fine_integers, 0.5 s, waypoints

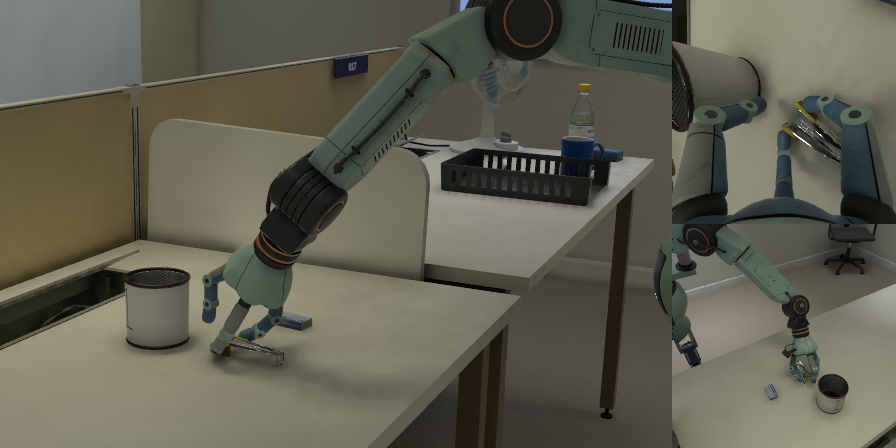R 592 403 27, 55 -11 -83, -81 16 -56, 47, tips 0 -31 146, 28 16 146, -27 16 146. Camera -117 1604 511, 40 -89 -23, -91 -42 2
59196,40286,2742,-17060,20834,-6397,4726,0,-3084,14580,2815,1602,14582,-2738,1591,14595

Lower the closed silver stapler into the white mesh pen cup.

59448,40173,2481,-17076,20714,-6323,2880,0,-2311,14414,1905,1122,14357,-1860,1087,14363
